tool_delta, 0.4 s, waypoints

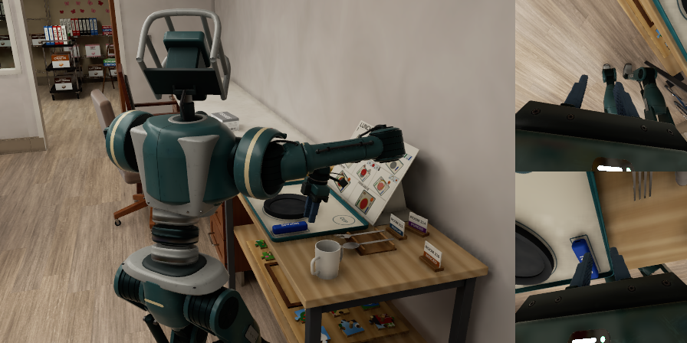R 161 688 1411, -19 98 -6, 26 -1 -96, 32. L -205 615 1584, 1 100 -1, 72 -1 -69, 46. Base. Camera 1562, 0 35 94, 100 1 0

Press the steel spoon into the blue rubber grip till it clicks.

R613607479500519500499 L500500500500500500500
